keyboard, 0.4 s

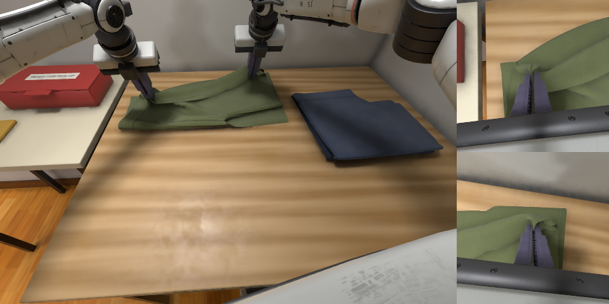R 79 333 634, -3 89 45, 100 0 6, 4. L -236 334 509, -6 91 41, 99 0 15, 6. Base. Head -16 50. Camera 1160, 0 77 64, 100 0 0

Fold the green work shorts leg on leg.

R> x4 L> w2
